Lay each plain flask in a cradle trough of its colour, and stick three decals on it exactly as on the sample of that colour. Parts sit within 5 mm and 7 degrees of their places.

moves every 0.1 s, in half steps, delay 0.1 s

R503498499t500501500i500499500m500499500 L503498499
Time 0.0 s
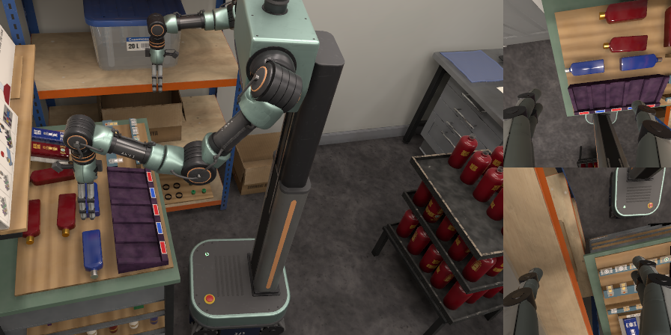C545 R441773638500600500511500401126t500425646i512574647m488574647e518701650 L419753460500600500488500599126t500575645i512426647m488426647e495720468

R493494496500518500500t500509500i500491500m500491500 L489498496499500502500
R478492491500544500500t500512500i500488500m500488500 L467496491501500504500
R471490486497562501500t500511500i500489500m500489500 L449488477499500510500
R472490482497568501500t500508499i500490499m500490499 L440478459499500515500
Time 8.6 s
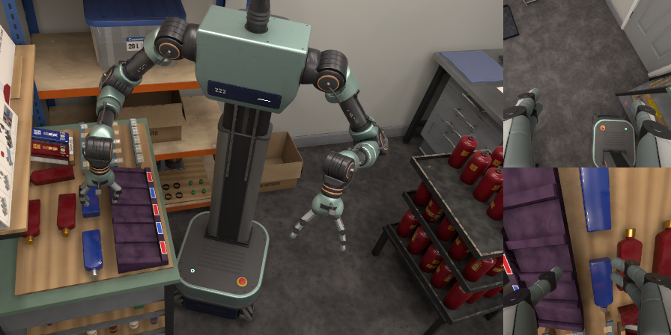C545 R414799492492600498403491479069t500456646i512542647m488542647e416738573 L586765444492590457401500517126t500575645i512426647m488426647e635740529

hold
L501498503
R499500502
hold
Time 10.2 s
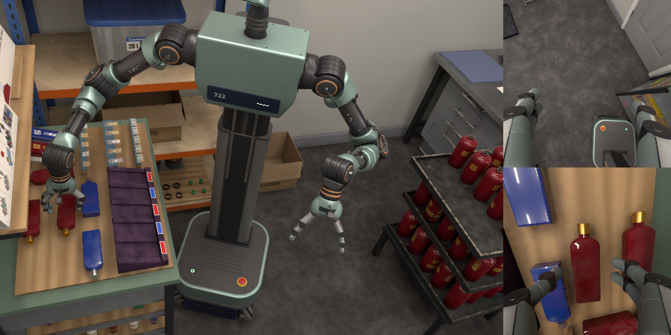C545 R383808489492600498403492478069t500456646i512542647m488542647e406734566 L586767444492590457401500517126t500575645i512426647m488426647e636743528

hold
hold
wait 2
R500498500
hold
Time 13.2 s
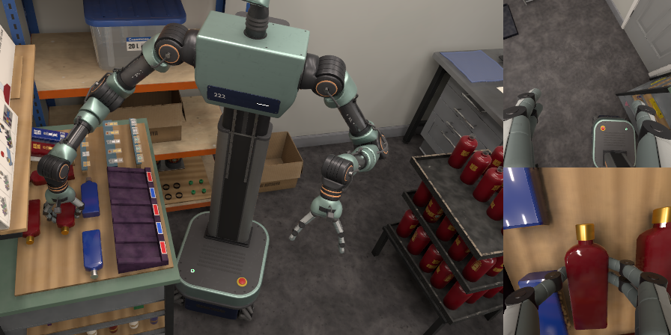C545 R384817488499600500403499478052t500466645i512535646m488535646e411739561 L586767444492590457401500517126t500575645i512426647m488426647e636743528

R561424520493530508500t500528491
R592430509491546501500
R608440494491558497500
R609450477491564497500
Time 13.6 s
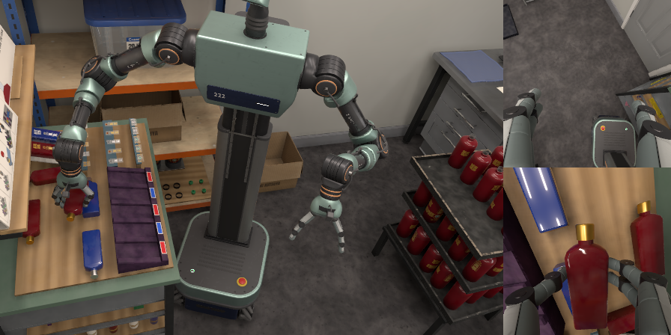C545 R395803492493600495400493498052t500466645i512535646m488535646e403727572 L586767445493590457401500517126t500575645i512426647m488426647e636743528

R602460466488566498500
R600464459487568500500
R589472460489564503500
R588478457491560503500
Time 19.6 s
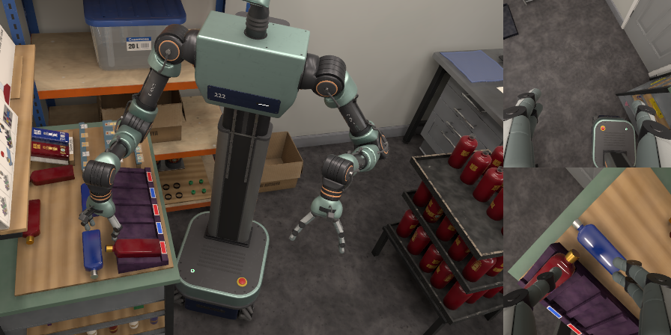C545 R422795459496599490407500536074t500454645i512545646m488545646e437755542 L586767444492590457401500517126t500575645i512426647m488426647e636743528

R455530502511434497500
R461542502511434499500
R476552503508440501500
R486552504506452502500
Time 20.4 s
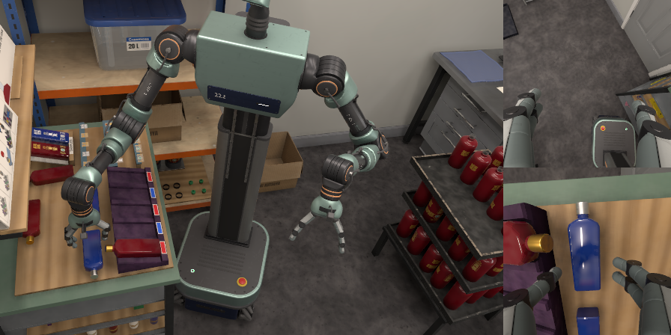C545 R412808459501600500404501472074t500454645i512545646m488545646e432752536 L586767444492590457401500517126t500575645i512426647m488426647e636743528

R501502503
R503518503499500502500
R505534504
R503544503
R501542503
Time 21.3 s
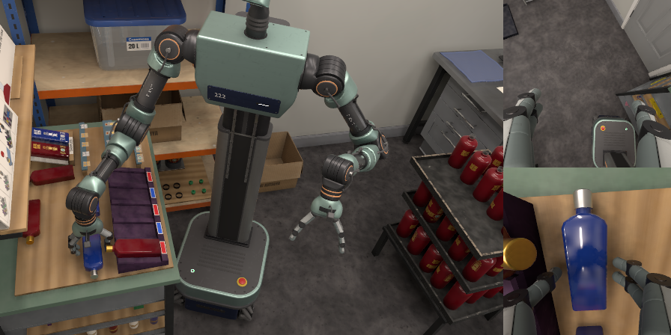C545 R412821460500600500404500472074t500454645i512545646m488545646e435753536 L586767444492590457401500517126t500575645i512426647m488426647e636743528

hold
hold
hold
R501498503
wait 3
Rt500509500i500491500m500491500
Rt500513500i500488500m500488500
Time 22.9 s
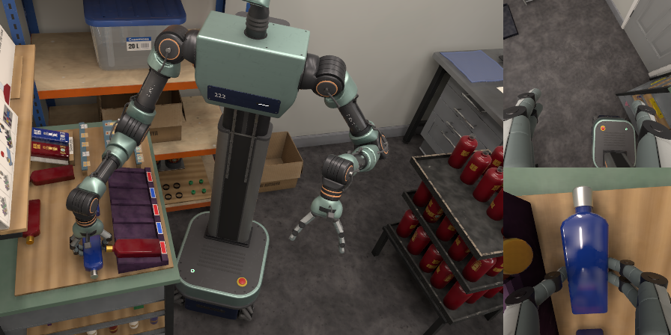C545 R412821460500600500404500472052t500466645i512535646m488535646e436753536 L586767444492590457401500517126t500575645i512426647m488426647e636743528

R502468501500498500500t500531490i500475494m500474494
R500444500500502500500t500530490m500475494
R499422496498510499500
R500402487496526501500
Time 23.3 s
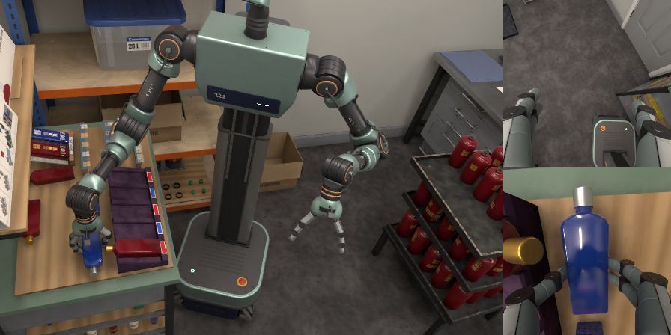C545 R412816460500600500404500472052t500466645i512535646m488535646e434753536 L586767444492590457401500517126t500575645i512426647m488426647e636743528

R504392480492544499500t500529490i500476494m500476494
R515394482490558499500t500529491
R528400486489564501500
R544424500489566501500
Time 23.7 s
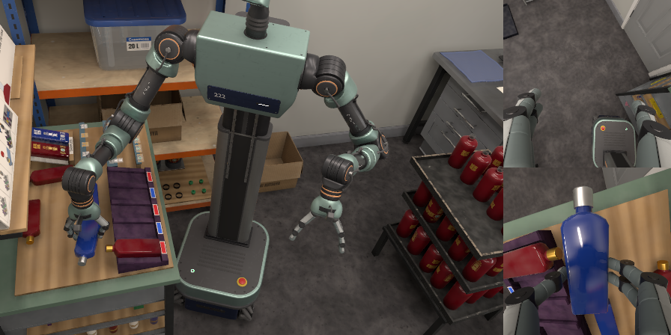C545 R414794456499600495400499501052t500466645i512535646m488535646e430751536 L586767444492590457401500517126t500575645i512426647m488426647e636742528

R561450512489568503500
R573484526491568503500
R575510535490566505500
R572530543491566508500
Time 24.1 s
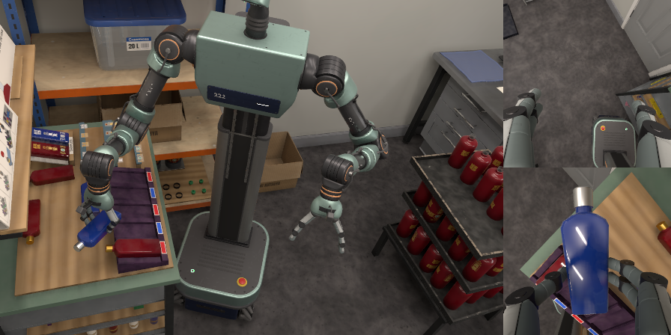C545 R425784458493599489412499547052t500466645i512535646m488535646e437754538 L586767444492590457401500517126t500575645i512426647m488426647e636743528

R568544548491566508500
R562550554493564508500
R558558561495562509500
R547554562496552507500
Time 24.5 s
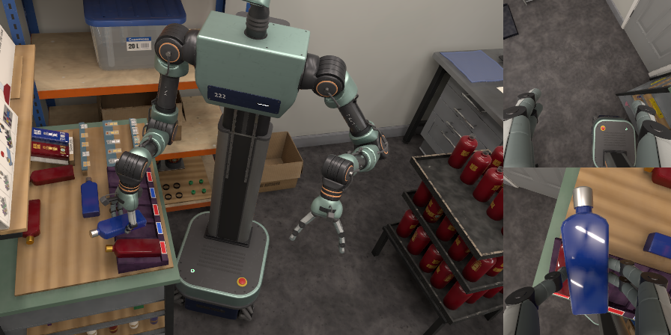C545 R439792467482598488444500583052t500466645i512535646m488535646e461762548 L586767444492590457401500517126t500575645i512426647m488426647e636743528

R532542557498538506500
R517528544499524504500
R505510523
R500500506
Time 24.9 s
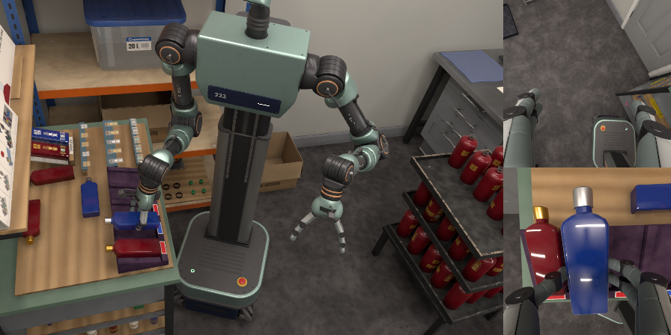C545 R447802479475597493471500596052t500466645i512535646m488535646e478761559 L587767444492590457401500517126t500575645i512426647m488426647e636743528

hold
hold
R496512501
R490528499
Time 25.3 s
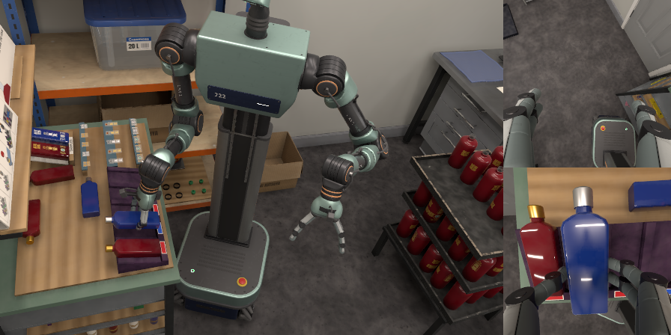C545 R447802479475597493472500596052t500466645i512535646m488535646e479761560 L586767444492590457401500517126t500575645i512426647m488426647e636743528

R487534500
R490532499
R492526499
R496518501
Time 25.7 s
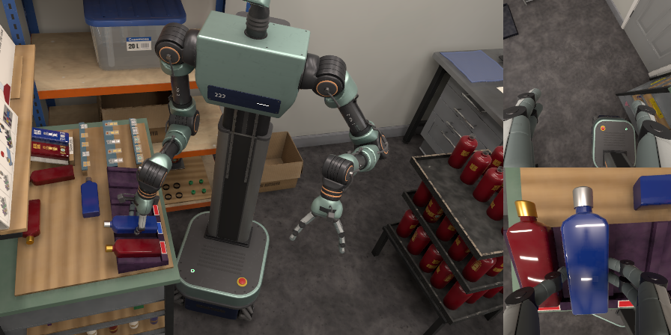C545 R445809479475597493472500596052t500466645i512535646m488535646e475761561 L586767444492590457401500517126t500575645i512426647m488426647e636743528

R497510501
R499508502
hold
R499500502
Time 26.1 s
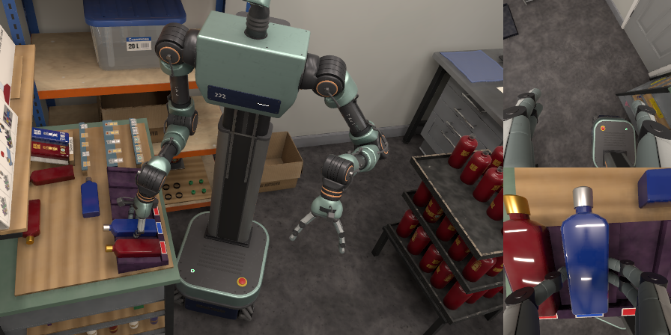C545 R444812479475597493472500596052t500466645i512535646m488535646e474761561 L586767444492590457401500517126t500575645i512426647m488426647e636743528

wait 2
Rt500515497i500488498m500488498
Rt500501500i500499500m500499500
Rt500499500i500501500m500501500
Rt500498500i500503500m500503500
Rt500497500i500504500m500504500
hold
Ri500501500m500501500
Rt500498500
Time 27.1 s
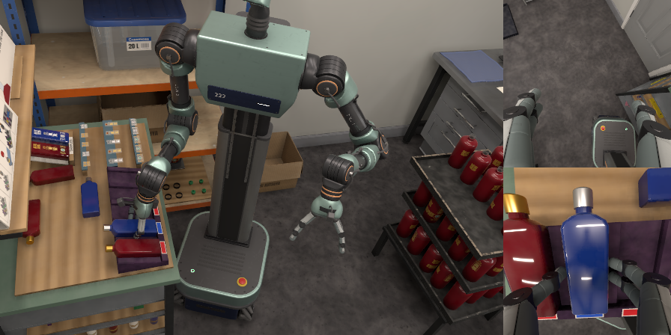C545 R444813479475597493472500596059t500462645i512538646m488539646e474761561 L586767444492590457401500517126t500575645i512426647m488426647e636743528

R501490503
R507472504
R511458506
R513454506
R509466505
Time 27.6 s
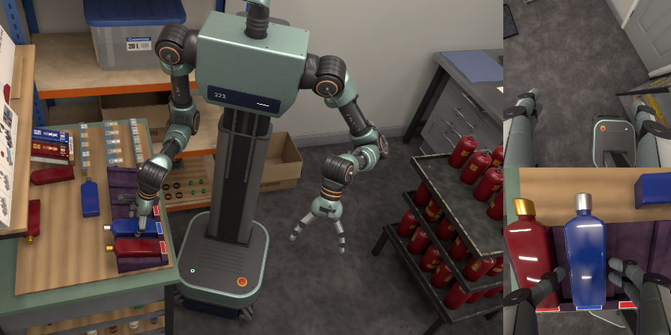C545 R445808479475597492471500596062t500460645i512539646m488539646e476761561 L586767444492590457401500517126t500575645i512426647m488426647e636743528

R503484503i500501500
hold
hold
hold
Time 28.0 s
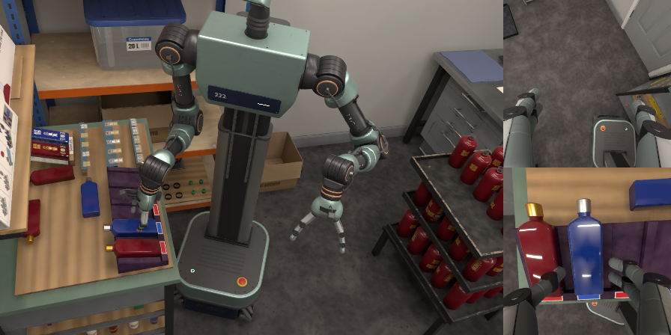C545 R447803479475597493471500596062t500460645i512539646m488539646e478761560 L586767444492590457401500517126t500575645i512426647m488426647e636743528

hold
R484482503t500494500i500505500m500506500
R463468503
R435464504
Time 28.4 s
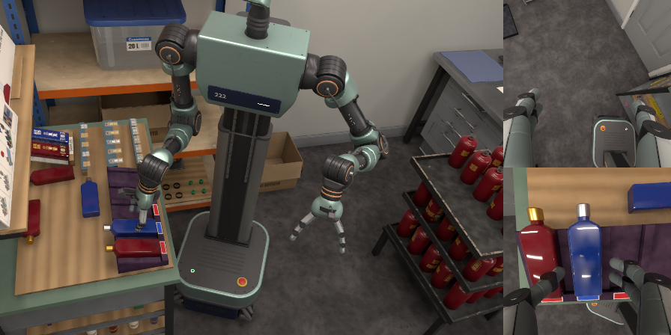C545 R445801480475597493472500596067t500457645i512542646m488542646e477761560 L587767444492590457401500517126t500575645i512426647m488426647e636743528

R412468505
R397472506
R390478508
R391484506
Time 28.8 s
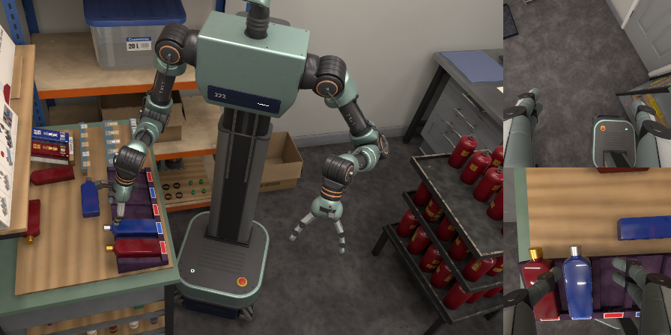C545 R426795480475597493471500596073t500454645i512544646m488545646e450760561 L586767444492590457401500517126t500575645i512426647m488426647e636743528

R391488506
R388492507
R392496506
R394502507
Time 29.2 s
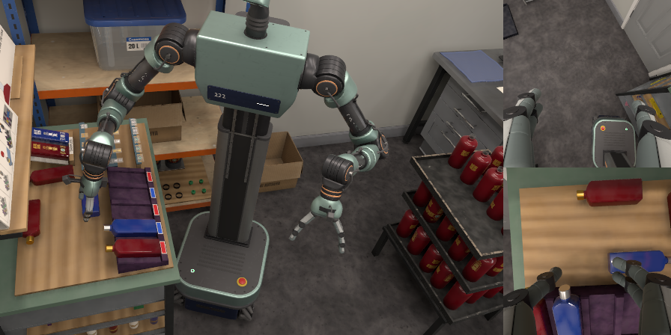C545 R402793481475597493472500596073t500454645i512544646m488545646e420746564 L586767444492590457401500517126t500575645i512426647m488426647e636743528

R405510506
R422520506
R448524504
R476516503
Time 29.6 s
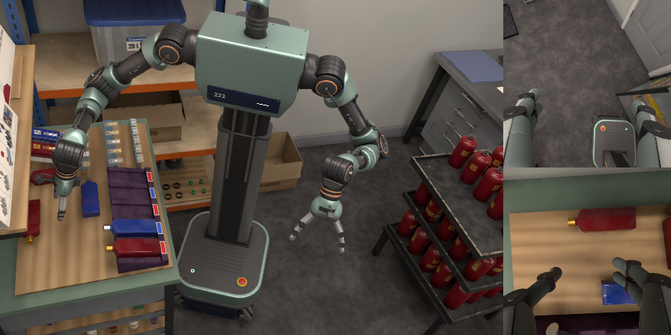C545 R384797481476597493472500596073t500454645i512544646m488545646e407735564 L586767444492590457401500517126t500575645i512426647m488426647e636743528

R493506502
hold
hold
hold
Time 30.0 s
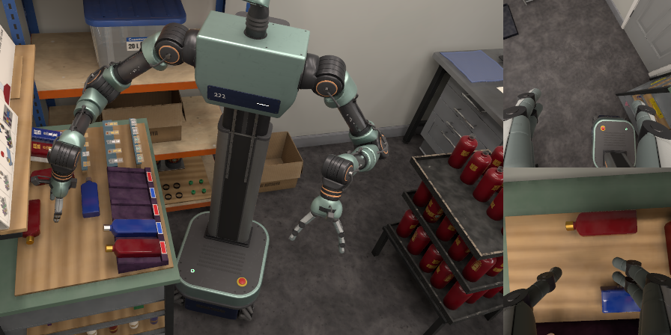C545 R382798481475597493472500596073t500454645i512544646m488545646e407735564 L586767444492590457401500517126t500575645i512426647m488426647e636743528

R501498503
B502501495
B507504481
B513508465
B515509457
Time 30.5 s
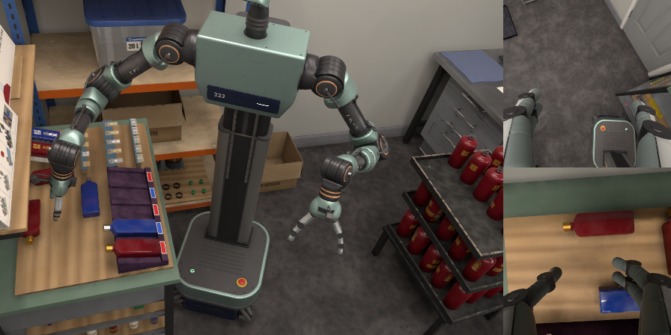C545 R381798482475597493473500596073t500454645i512544646m488545646e408735566 L585767443492590457402500518126t500575645i512426647m488426647e635743525

B514508462
B508505479
hold
hold
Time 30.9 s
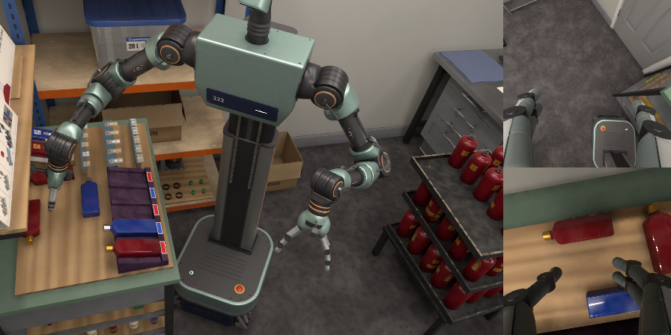C545 R375799492474597496484500599073t500454645i512544646m488545646e411735572 L574768430487590459404500529126t500575645i512426647m488426647e633743508

hold
hold
hold
hold
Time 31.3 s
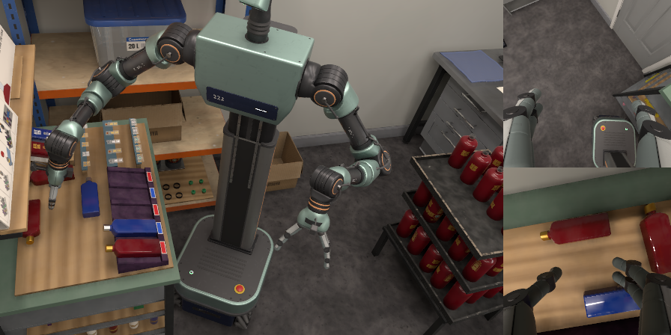C545 R375798494474597496484500599073t500454645i512544646m488545646e411735572 L574767432487590458404500529126t500575645i512426647m488426647e633743508

hold
hold
hold
hold
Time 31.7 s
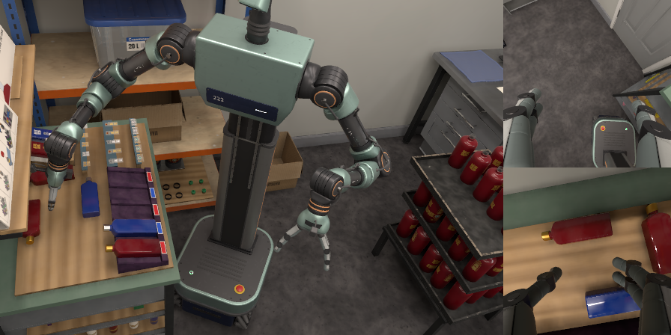C545 R375798493474597496484500599073t500454645i512544646m488545646e411735572 L574767431487590459404500529126t500575645i512426647m488426647e633743508

R502500501 L502502501
R500512500e501516498 L502512501e498516499
R502528501e500532500 L502528501e498532499
R501540503e500542500 L501540503e498544499
